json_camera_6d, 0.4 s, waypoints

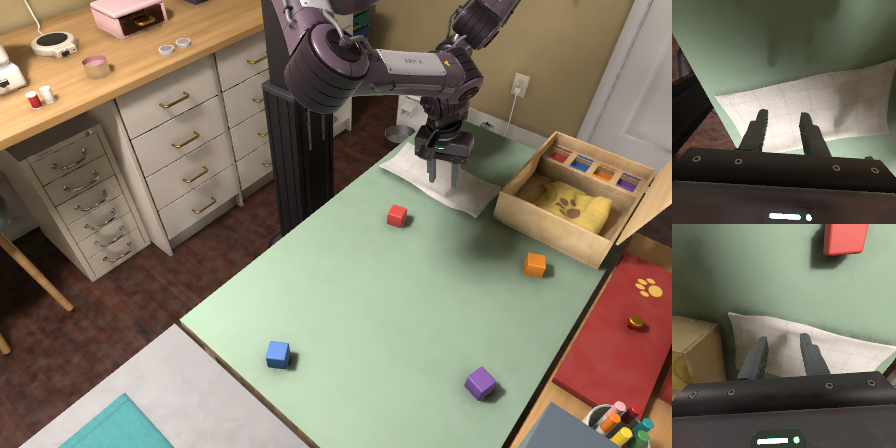R 236 -100 1051, 16 65 75, -89 -23 39, 38. L 244 -202 1151, -2 76 65, 53 56 -64, 38. Base. Camera 759, -1 -70 -72
{"right": {"position": [0.236, -0.100, 1.051], "rotation": [-0.430, 0.727, -0.536, -0.888, -0.234, 0.395], "gripper": 0.038}, "left": {"position": [0.244, -0.202, 1.151], "rotation": [0.850, -0.330, 0.411, 0.527, 0.559, -0.641], "gripper": 0.038}, "base": [0.000, 0.000, 0.000]}

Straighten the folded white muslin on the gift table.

{"right": {"position": [0.210, -0.119, 1.088], "rotation": [-0.655, 0.623, -0.427, -0.743, -0.428, 0.515], "gripper": 0.038}, "left": {"position": [0.283, -0.177, 1.145], "rotation": [0.670, -0.442, 0.596, 0.742, 0.430, -0.515], "gripper": 0.038}, "base": [0.000, 0.000, 0.000]}
